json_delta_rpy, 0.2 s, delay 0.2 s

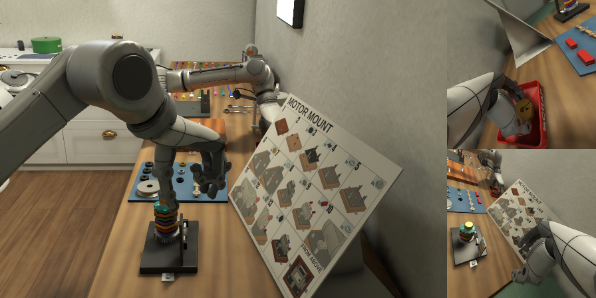R 662 -213 224, 2 2 -100, 68 73 3, 50, tips 13 17 133, 25 84 135, 7 84 135, -11 44 71. L 777 426 23, 1 -2 -100, -50 87 -2, 51, tips 13 -16 134, 26 -82 136, 8 -84 136, -11 -47 60. Base. Camera 774 -746 536, -11 91 -40, 99 13 2

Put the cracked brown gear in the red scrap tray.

{"left": {"grip": 0.56, "thumb": {"thumb_x": -1.1, "thumb_y": 3.5, "thumb_z": 0.0}, "index": {"index_x": 0.2, "index_y": -5.3, "index_z": 0.1}, "middle": {"middle_x": 0.0, "middle_y": -5.5, "middle_z": 0.1}}}
